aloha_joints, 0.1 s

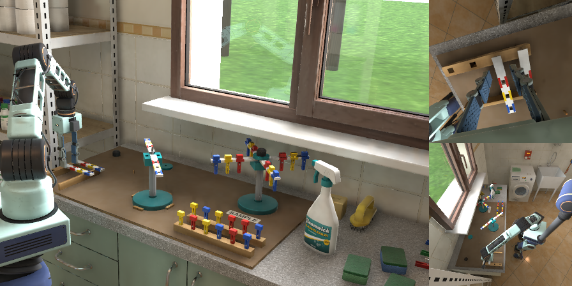R joints -66 50 -14 74 13 57 121, 353 514 968, -1 0 -100, 94 33 0, 43. Torso joints 431. Base. Camera -347 -1251 1695, 59 74 -33, 79 -61 4
[-1.149, 0.879, -0.240, 1.290, 0.227, 0.999, 2.106, 0.31, 0.431, 0.000, 0.000, 0.000]

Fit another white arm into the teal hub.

[-1.146, 0.896, -0.236, 1.299, 0.231, 0.972, 2.102, 0.31, 0.431, 0.000, 0.000, 0.000]
